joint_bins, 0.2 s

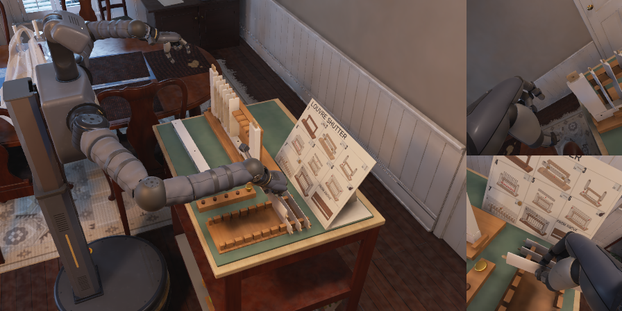R joints 74 74 -80 81 99 -46 8, 589 -448 136, -1 29 -96, 100 -1 -2, 0, tips 17 38 124, 17 55 126, 7 45 62, -10 43 56, -22 41 51. L joints 92 74 -73 131 53 -75 62, 518 284 326, 35 2 -94, -94 -5 -35, 43, tips 15 -7 124, 15 -86 125, 6 -43 74, -10 -40 66, -22 -39 59. Torso joints 732. Base. Camera 47 -1435 1191, 30 72 -63, 92 -39 -1

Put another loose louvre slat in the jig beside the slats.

139 128 128 143 102 114 136 0 128 128 128 128 128 128 128 128 128 128 128 128 128 128 128 128 128 128 128 128 128 128 115 128 128 128 128 128 128 128 128 128 128 128 128 128 128 128 128 128 128 128
